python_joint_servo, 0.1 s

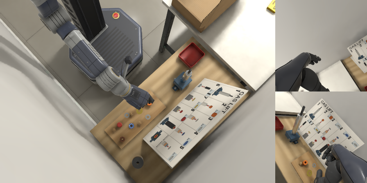R joints 16 6 -10 80 20 -51 -31, 498 -195 176, 2 1 -100, 95 31 2, 19, tips 16 23 106, 17 71 108, 6 43 74, -10 40 66, -21 39 60. L joints 3 54 11 81 -1 -98 -13, 619 271 504, 0 0 -100, -100 0 0, 96, tips 15 12 123, 21 -106 124, 4 -106 125, -13 -107 122, -28 -104 102. Torso joints 785. Camera 613 -333 1351, -12 13 -98, 73 68 0
right.servo_j([0.278, 0.099, -0.179, 1.395, 0.347, -0.896, -0.546])
right.gripper.move(0.019)
right.move_thumb(0.016, 0.023, 0.106)
right.move_index(0.017, 0.071, 0.108)
right.move_middle(0.006, 0.043, 0.074)
right.move_ring(-0.010, 0.040, 0.066)
right.move_little(-0.021, 0.039, 0.060)
left.servo_j([0.051, 0.937, 0.195, 1.413, -0.025, -1.708, -0.231])
left.gripper.move(0.096)
left.move_thumb(0.015, 0.012, 0.123)
left.move_index(0.021, -0.106, 0.124)
left.move_middle(0.004, -0.106, 0.125)
left.move_ring(-0.013, -0.107, 0.122)
left.move_little(-0.028, -0.104, 0.102)
torso.move(0.785)

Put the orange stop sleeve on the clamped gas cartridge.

right.servo_j([0.229, 0.183, -0.209, 1.212, 0.368, -0.775, -0.538])
right.move_thumb(0.016, 0.023, 0.107)
right.move_index(0.016, 0.071, 0.108)
left.servo_j([0.056, 0.939, 0.195, 1.413, -0.024, -1.707, -0.236])
